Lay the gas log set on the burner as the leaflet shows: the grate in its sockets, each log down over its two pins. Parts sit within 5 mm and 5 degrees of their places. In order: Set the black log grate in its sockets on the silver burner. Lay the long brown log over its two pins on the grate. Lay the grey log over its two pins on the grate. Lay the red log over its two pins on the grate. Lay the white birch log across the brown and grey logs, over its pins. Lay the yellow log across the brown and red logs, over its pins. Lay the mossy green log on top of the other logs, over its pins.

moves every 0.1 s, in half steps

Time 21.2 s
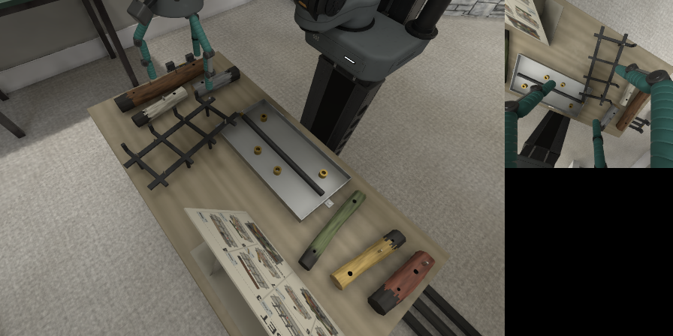C559 R468597365497600493405495469128e520512400

hold
R500504500
R500516500e500516500
R500534500e500534500
R500548500e500544500
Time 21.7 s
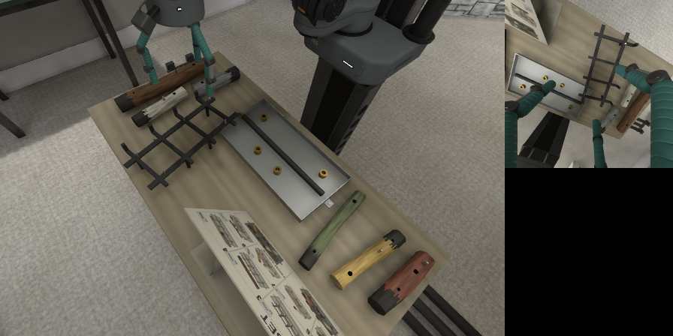C559 R468603366497600493405495469128e520515400

R500552500e498544499
R500548500e500542500
R500542500e500542500
R500540500e502542501
R500540500e502542501
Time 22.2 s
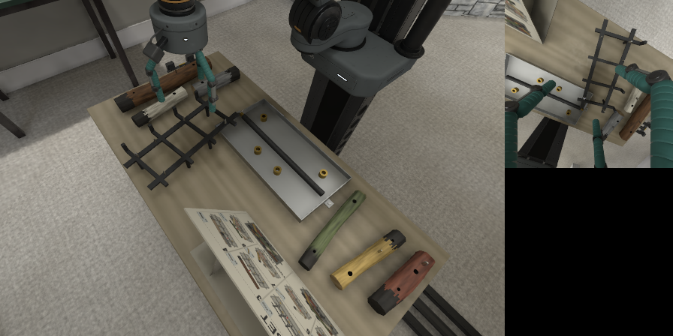C559 R468615366497600493405495469128e520527400

R500538500e500542500
R500532500e502542501
R500518500e502530501
hold
hold
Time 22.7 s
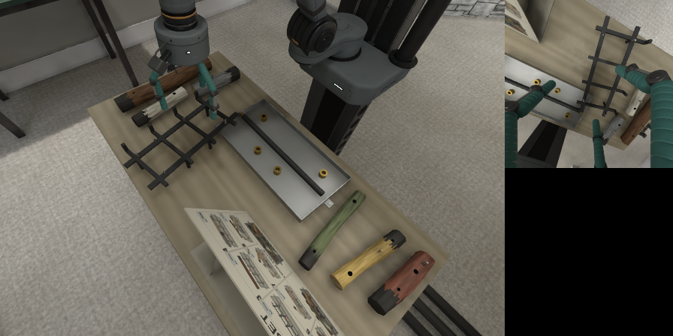C559 R469621365497600493405495469128e520535400

hold
hold
hold
B500503500
B500510500
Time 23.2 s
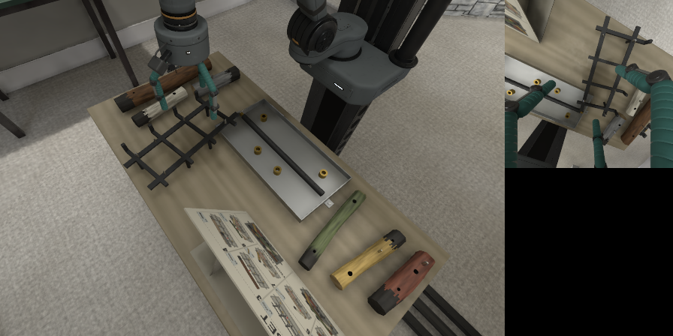C559 R469621365497600493405495469128e520535400

B500519500
B500529500
B500539500
B500547501
B500554501
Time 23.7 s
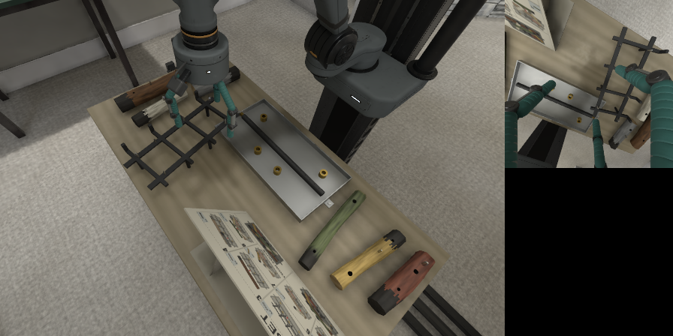C559 R481621350497600493405495469128e531535387

B501560500
B501564500
B500566501
B500568501
B500568500
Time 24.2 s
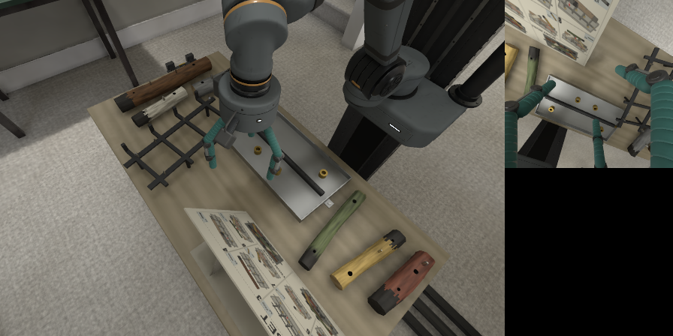C559 R504621322497600493405495469128e553535359

B501567500
B501565501
B500561501
B500555500
B500548500
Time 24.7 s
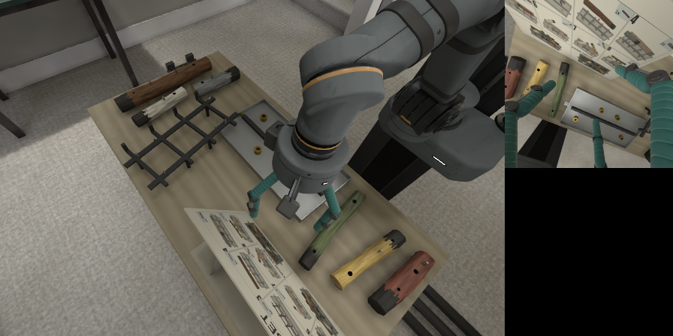C559 R525621296496600493405495469128e575535333

B501540500
B501531500
B500522500
B500513501
hold
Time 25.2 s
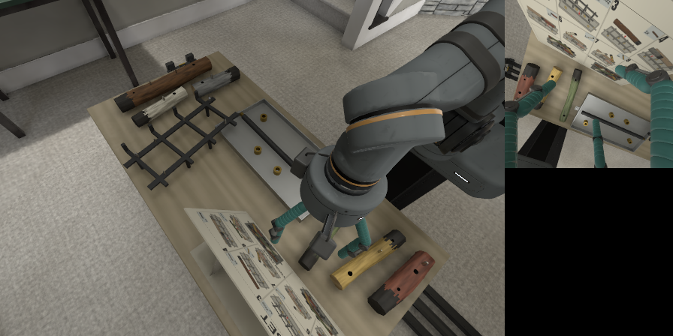C559 R534621285496600493405495468128e585535320

hold
hold
hold
hold
hold
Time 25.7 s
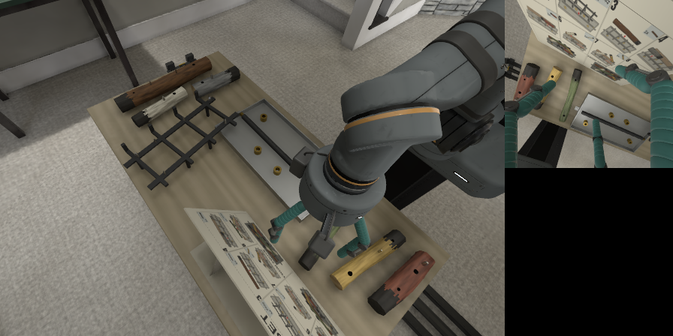C559 R533621286497600493405495468128e584535321

hold
R492496512497502501460
R483492526495504503460
R472494545490506505460
R460500562485508506460
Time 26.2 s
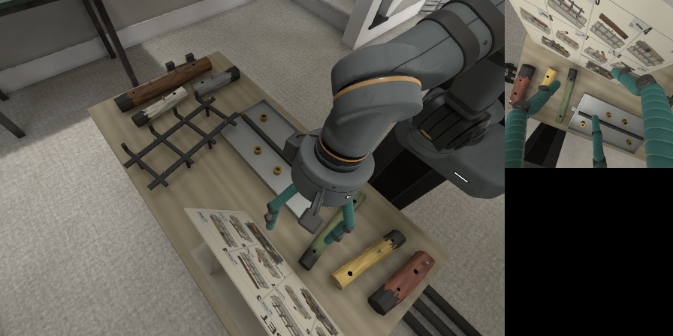C559 R529620292493599488404490472108e585534325

R451504576481510506460
R443508586478510508460
R443512588478512509460
R443514588480512510460
R443516586480512510463
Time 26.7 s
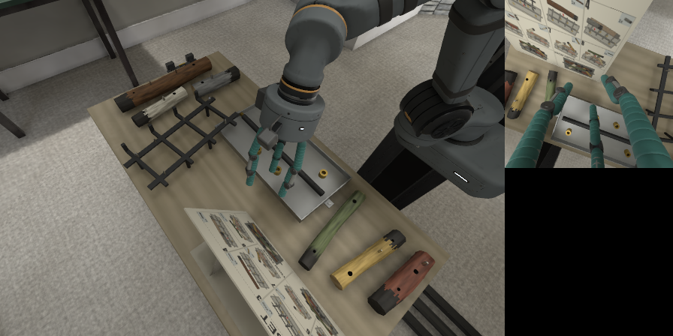C559 R514623316484594470404479485063e581533342

R443518586480512510500
R443518588480512510500
R445520589480510510500
R443520588480510510500
R443520586480512510500
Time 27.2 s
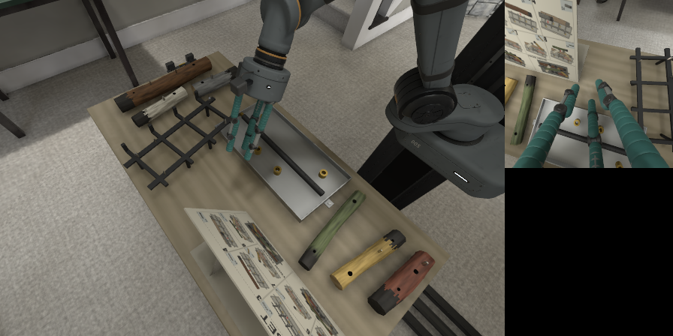C559 R498628340472585455405469500040e570536360

R443522586478512509500
R443522586480510510500
R443524586480510510500
R443524586479512512500
R443526586479512512500
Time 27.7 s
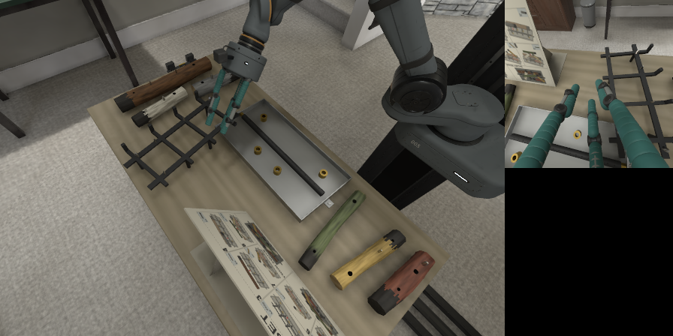C559 R483634363460572443409462516040e557547382

R443526586480510510500
R444528585480510510500
R445532581480510510500
R452532573482510511500
R458530562486508510500
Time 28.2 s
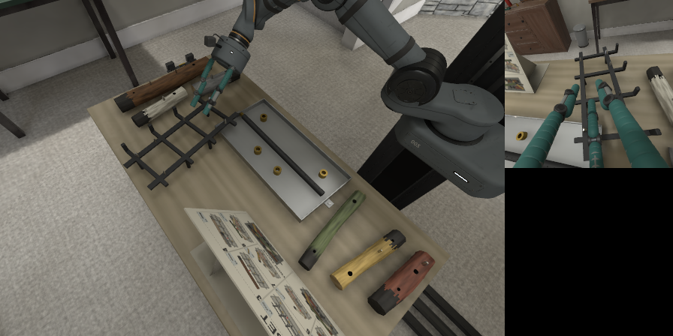C559 R469643386449557435414459530040e548567404

R469526542489506507500
R481522525492504504500
R490512509
hold
hold
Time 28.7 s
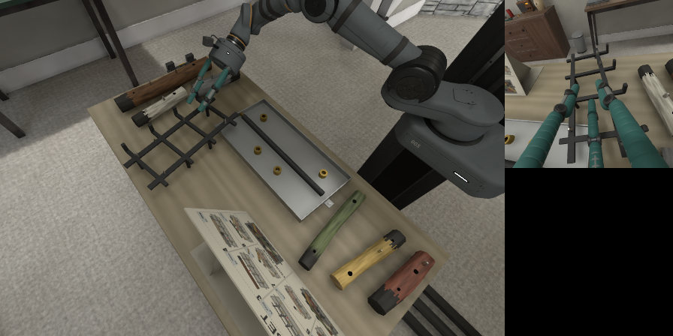C559 R465646391447553434416458534040e546578411

R500500500
hold
R500500500
hold
hold
R498514499
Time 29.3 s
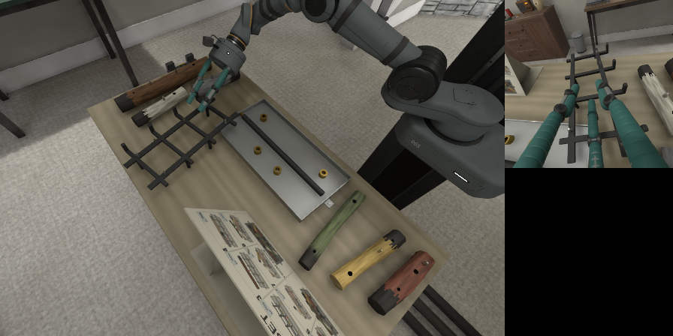C559 R465646391447553434416458534040e546577411

R494528498
R491548495
R487560494502502501500
R480560483
R475552475
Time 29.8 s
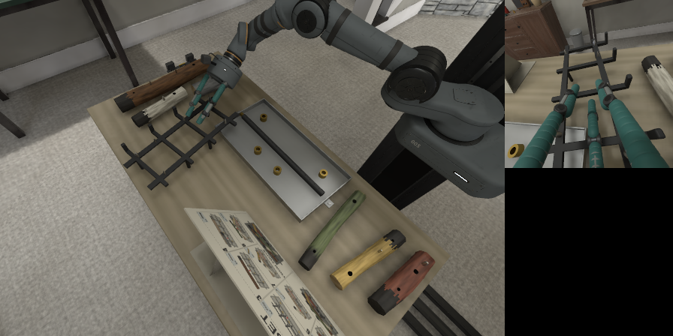C559 R462660388446553434416458534040e543587410

R477536473
R484522480
R491508489
hold
hold
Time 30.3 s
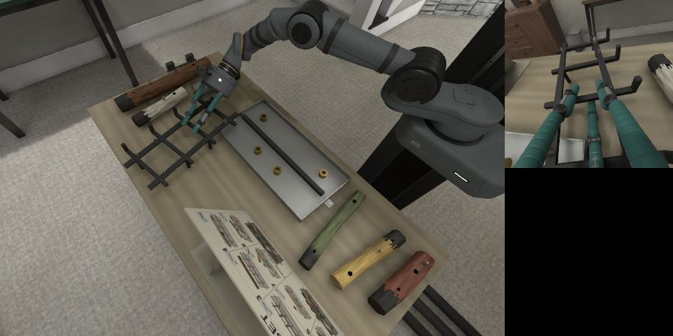C559 R458664384446553435416457534040e541593407

R500500500500500500460
hold
hold
hold
hold
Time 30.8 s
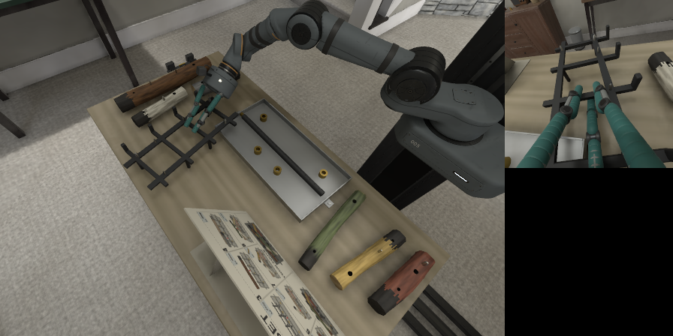C559 R459665385446554435416458534026e541593407

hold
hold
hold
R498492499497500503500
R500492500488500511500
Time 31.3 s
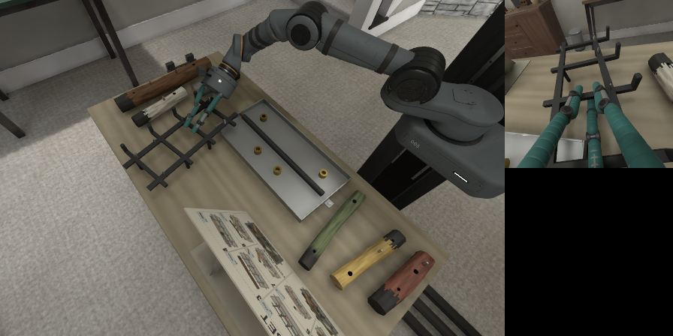C559 R458665384446552434417457535025e541594407

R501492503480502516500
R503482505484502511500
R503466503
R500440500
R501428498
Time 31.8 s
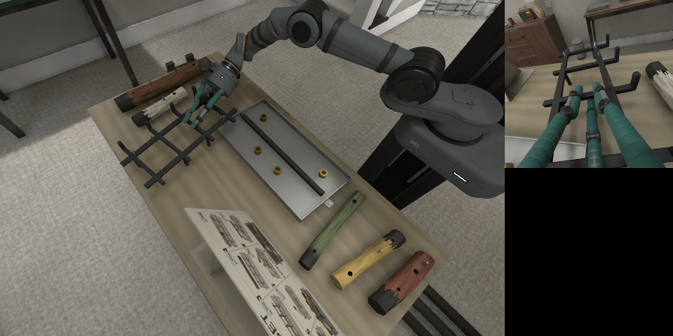C559 R458660384443546432419456538024e542593409

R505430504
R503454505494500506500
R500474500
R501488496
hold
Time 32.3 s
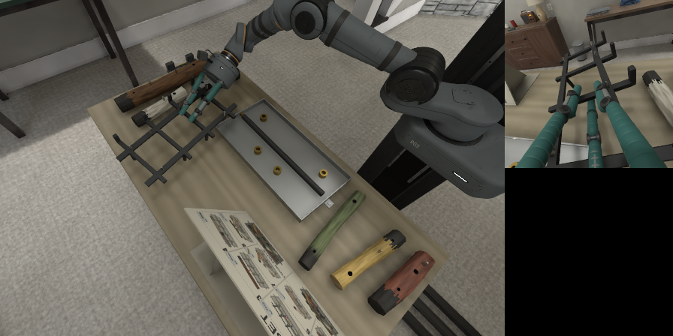C559 R458652384443545431419455538030e543587409

hold
hold
hold
hold
hold
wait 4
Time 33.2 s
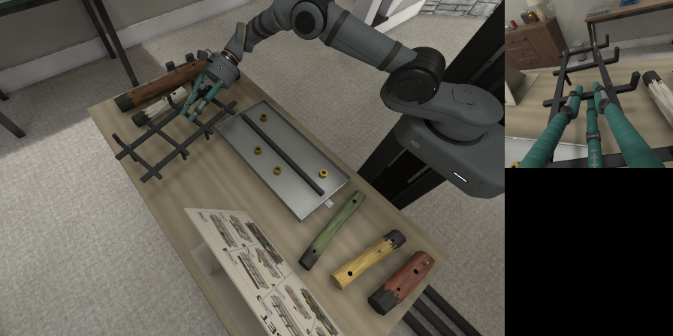C559 R458652384443545431419455538024e543587409

Re500512500
Re501520492
Re503524486
Re505524485
Re504530487
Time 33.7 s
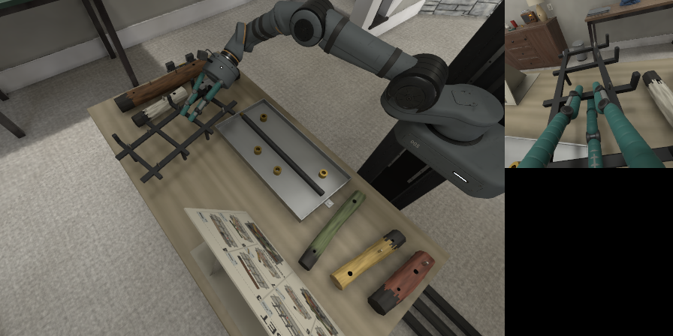C559 R458652384443545431419455538024e543590405

Re506534487
Re509534486
Re506540489
Re508544488
hold
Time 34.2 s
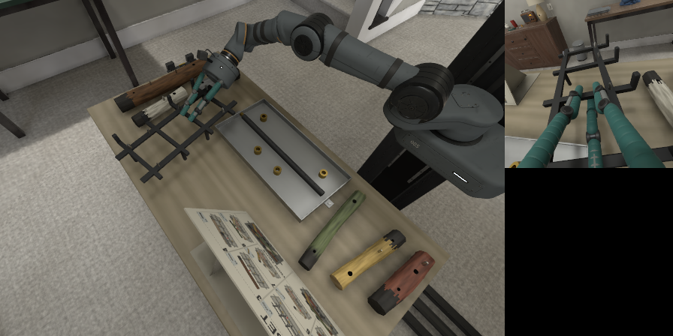C559 R458652385443545431419455538024e544598401

R496488494494502506500
R483482488494506506500
R466478476494510506500
R448474461494514504500
R431466449494518504500e487522439
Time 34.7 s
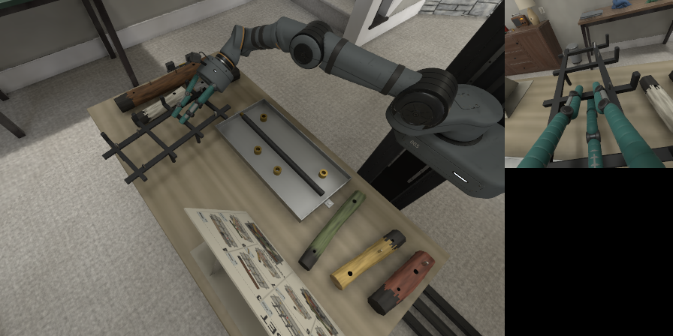C559 R452651381438545435422455543024e543598394

R419464441494524506500
R414464435495526509500
R415466433495528509500
R418464436496530507500
R421460435496532507500
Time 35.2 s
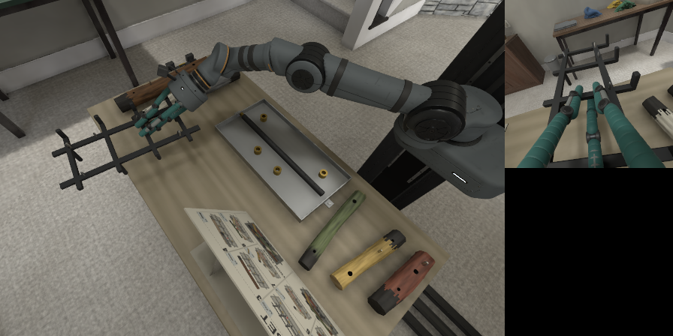C559 R427645363421545457439455565024e539598372

R429458434497532508500
R443458438497532509500
R457458447499532510500
R469454454499532510500
R486452459499532508500
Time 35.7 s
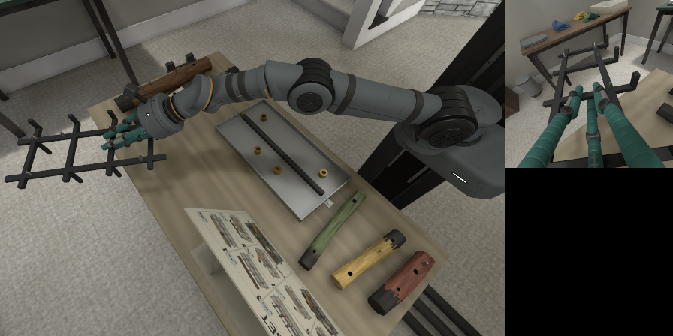C559 R413640349412544484463455581024e536591349

R499450464499532510500
R516448472501532511500
R533448477501532509500
R552448484501532509500
R570446492502532511500
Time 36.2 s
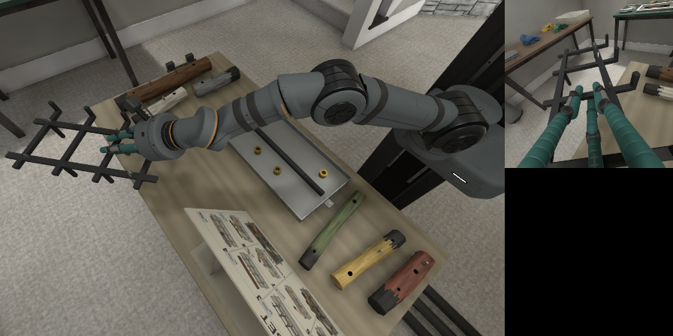C559 R422632340413545519497455589024e542578330

R589446500505530510500
R601448509506528508500
R604452516506526508500
R606458523506524508500
R609462522506520508500
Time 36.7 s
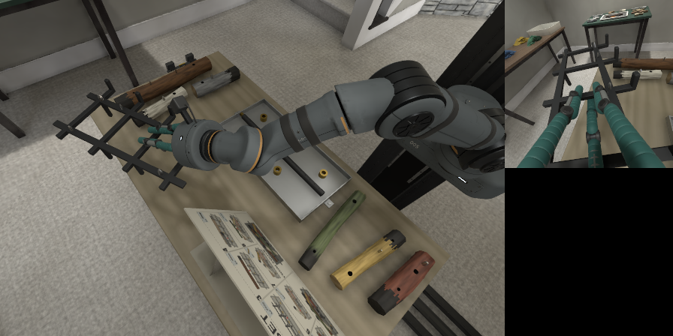C559 R449624342421544542522455587024e561567316

R608462524506518506500
R609466526506518506500
R609476528508518507500
R609488528508516507500
R607498528507514504500
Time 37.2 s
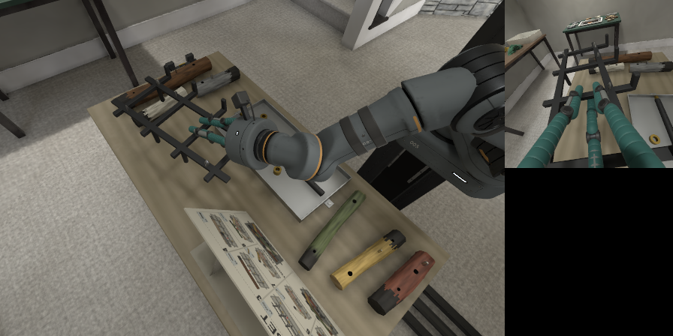C559 R478622347428543555536455582024e581558313

R602512528507514504500
R596528528509512505500
R592540527507510504500
R593544525508508503500
R594542528508510503500
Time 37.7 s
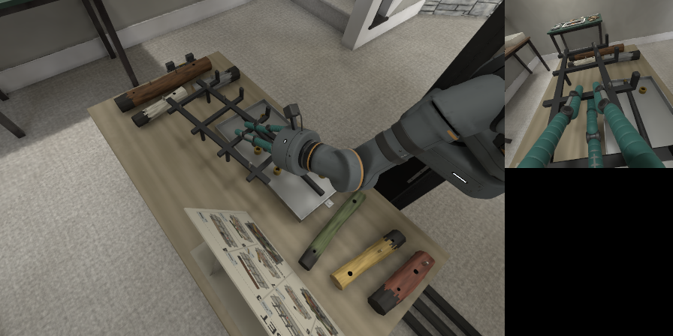C559 R505634354435542563546455577024e593559313

R594540528508510503500
R594542528508508503500
R594540528507508504500
R588536526505508504500
R583532524506506502500
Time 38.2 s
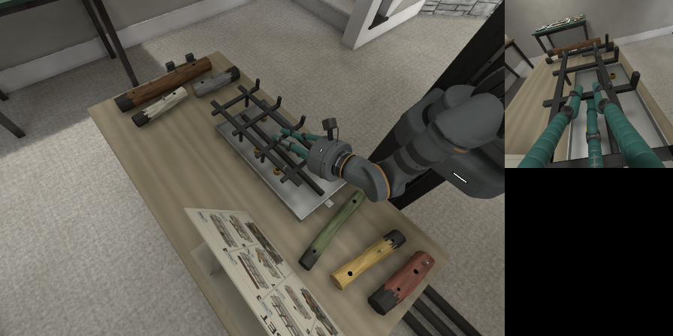C559 R528647360441542569552455573024e599563314

R566528518508504503500
R542520512508502503500
R520508504
R506496502
R502490501507500504500
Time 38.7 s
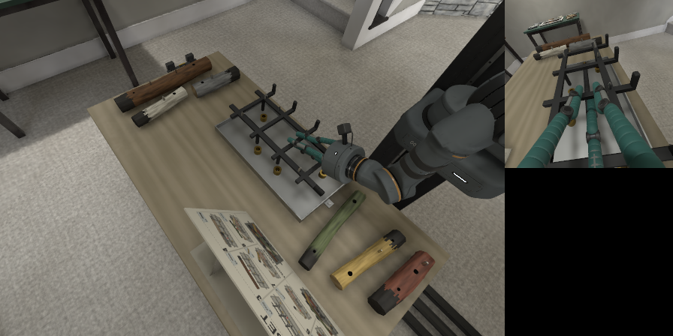C559 R541654364443543570554455571024e601567315

hold
hold
hold
R500492500
hold
hold
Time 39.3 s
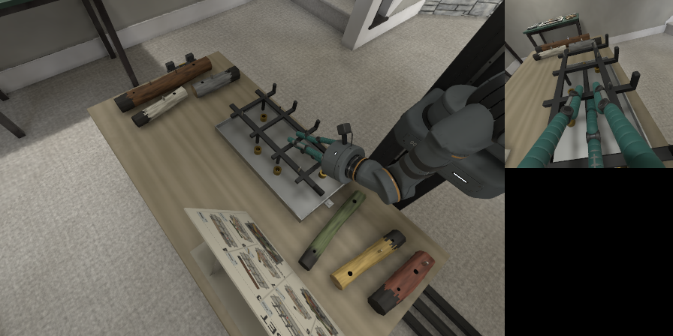C559 R541654364444543571554454571024e600567315

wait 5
R503492499
R504494495
R505498491
R503500491
R503500492504500506500
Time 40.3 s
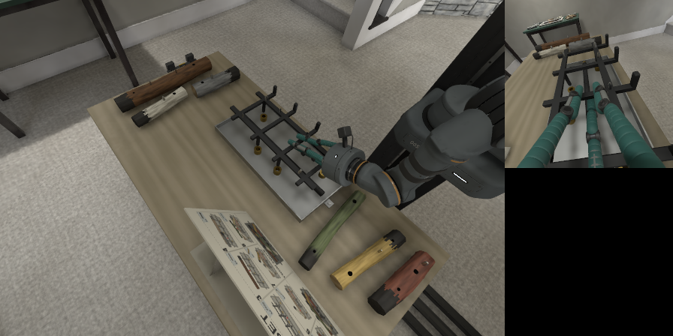C559 R541656363444542571554454570024e600568313

R504498493
R504498493
R504500495506500506500
R501500498508500507500
R500502500
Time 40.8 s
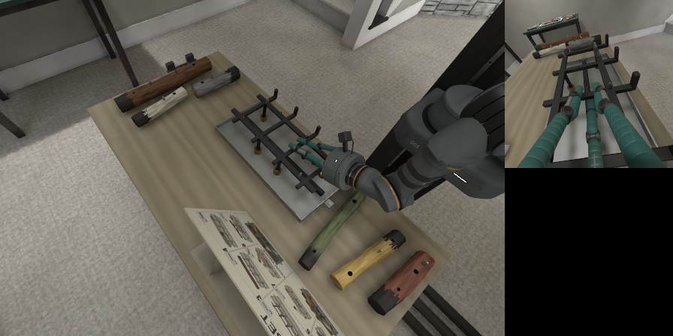C559 R542658362444541572556455570024e599571312

R500502500
R502502501507500504500
R502500501
R502502501
R502504501
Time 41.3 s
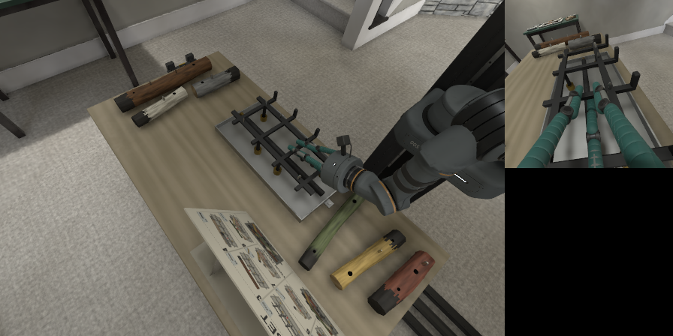C559 R542661361444541572556454569024e598574311

R500502500
R502502501
R502502501
Re508506503
R502496501
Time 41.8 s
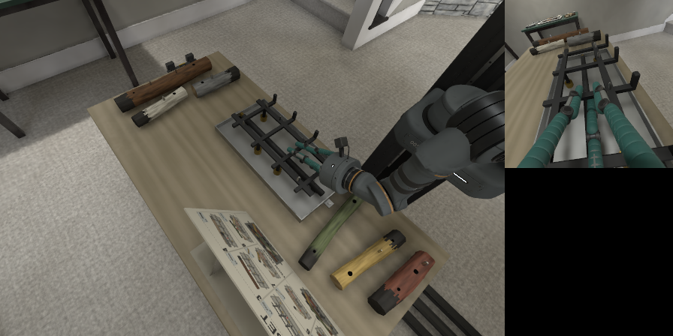C559 R542664361444542571555454570024e597576311

hold
hold
R499498504497500501515
R498498506492498497500
R498496506491498495500
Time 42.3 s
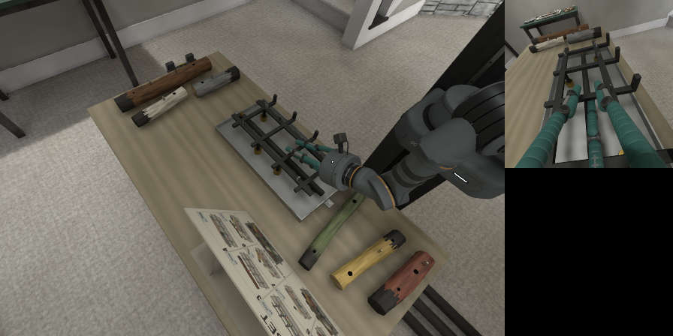C559 R541663362444546569554456572033e598573313

R501498504490500492500
R507492492
R515484480
R522468474
R521454475500498500500
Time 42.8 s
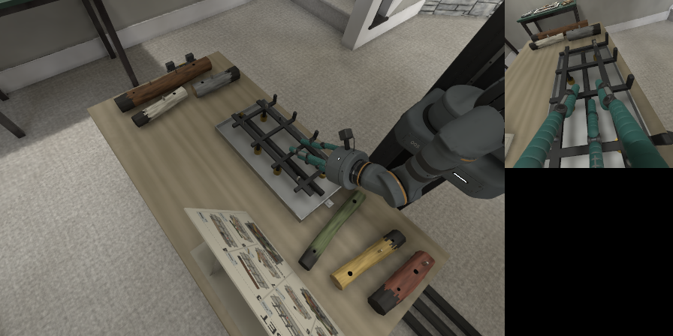C559 R545658358446551567552458574039e601566313

R508456484499496496500
R491466490501494492500
R474480495503488486500
R464488494504482482500
R460490495503478478500
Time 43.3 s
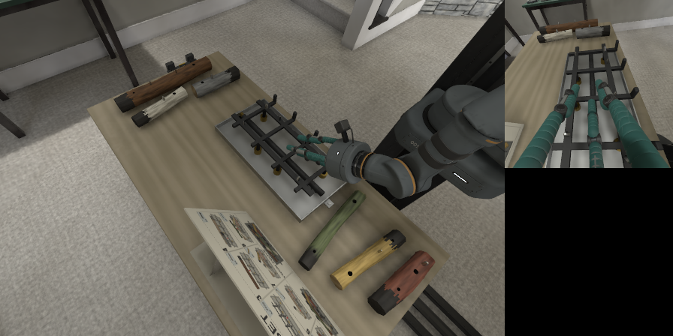C559 R541651356445555562540452578039e604556314

R456488492504474476500
R456488494504470476500
R456490494503470478540
R457492496503470478540
R459496497503468478540
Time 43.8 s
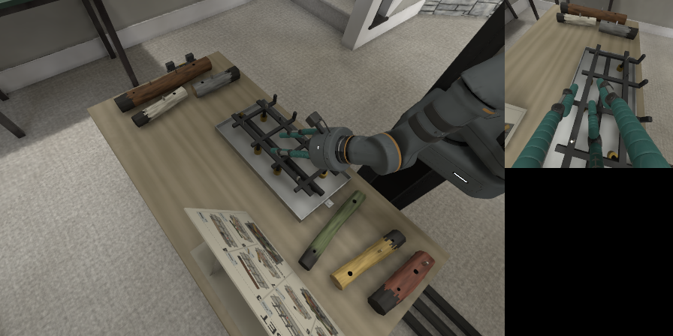C559 R528648354444567549504443582049e601549319

R460496499503466480537
R464496501504466482500
R466498501504466482500
R466498501503466484500
R465498503503466486500
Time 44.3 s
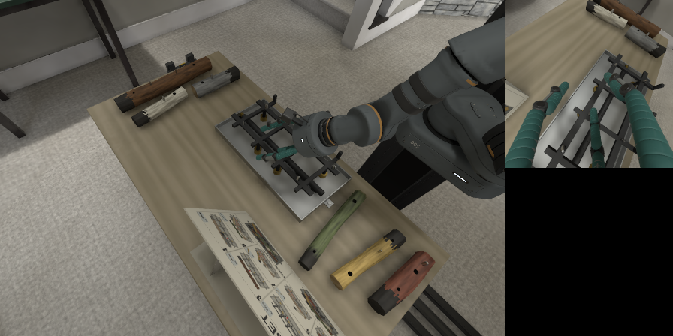C559 R518648354443575533469442576082e596546325

R469498504503466486500
R471496505504464487500
R472496507504464489500
R472496507503464491500
R474496508503464492500
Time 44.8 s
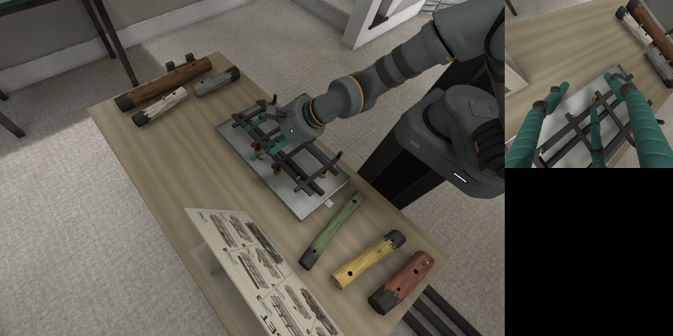C559 R511647356443580519442445560082e592545332

R475496511503464492500
R479496512502464494500
R479496512504464495500
R481496513503462497500
R480498514503462499500e489522534
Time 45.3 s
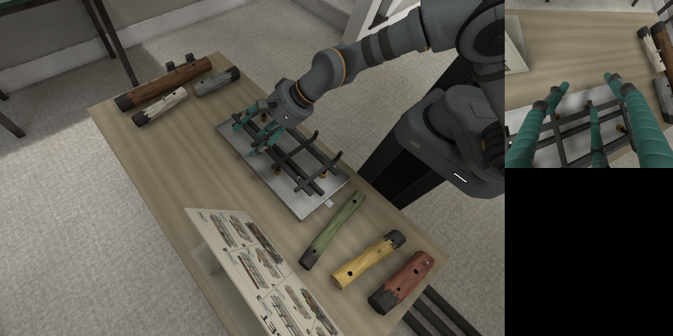C559 R505647360445583501421447531082e591551340

R482498515503464499500
R485496518504464501500
R487498519503462503500
R489496521501462503500
R489496521503462503500
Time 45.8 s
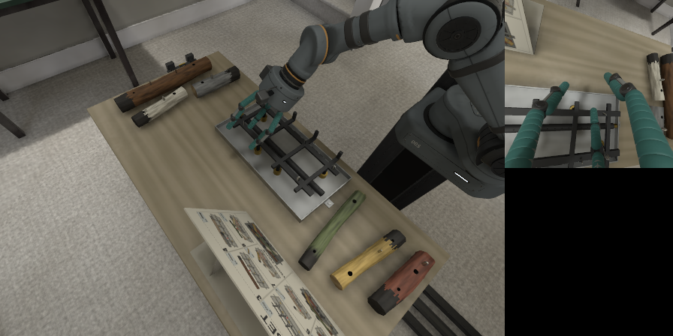C559 R501646365447583484416446501082e586556349

R489496521503462505500
R492498523502464507500
R495496528501464509500
R497496528501464509500
R497498528502464511500
